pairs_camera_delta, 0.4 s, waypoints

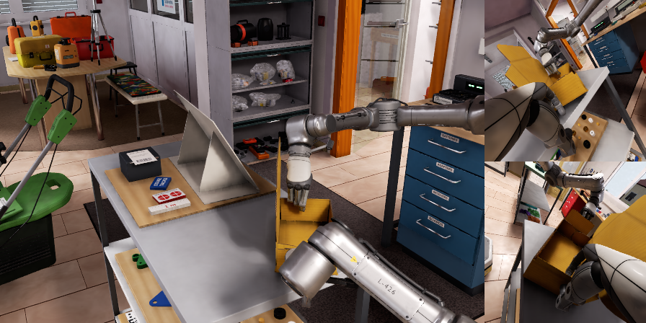R 172 135 1329, 1 92 39, -19 38 -90, 1, tips 18 37 120, 20 61 121, 7 49 68, -11 46 60. L 140 281 1019, 5 78 63, -2 63 -78, 16, tips 16 -28 122, 17 -74 124, 7 -47 80, -11 -43 72. Base. Camera 692, -2 -92 -39

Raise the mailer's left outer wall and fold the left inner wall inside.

R: position x=+2 y=+7 z=+2 rotation rx=+0.0 ry=+0.1 rz=-0.4 grip=-1 thumb thumb_x=+2 thumb_y=+25 thumb_z=-10 index index_x=+4 index_y=-19 index_z=-14 middle middle_x=+0 middle_y=+0 middle_z=+0 ring ring_x=+0 ring_y=+0 ring_z=+0 | L: position x=+3 y=-40 z=+28 rotation rx=+6.8 ry=+0.1 rz=-0.6 grip=-1 thumb thumb_x=+0 thumb_y=+0 thumb_z=+0 index index_x=+0 index_y=+0 index_z=+0 middle middle_x=+0 middle_y=+0 middle_z=+0 ring ring_x=+0 ring_y=+0 ring_z=+0 | base forward=+0 left=+0 turn_left=+0.0
